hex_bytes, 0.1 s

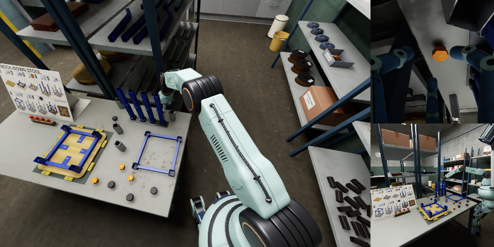R -145 711 604, -23 97 10, -82 -13 -56, 59, tips 0 -37 146, 32 18 146, -33 19 147. Base. Camera 783, 0 84 55, 100 0 0

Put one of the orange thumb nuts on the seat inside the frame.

80080981A800800800959800800800800800800800800800800800800
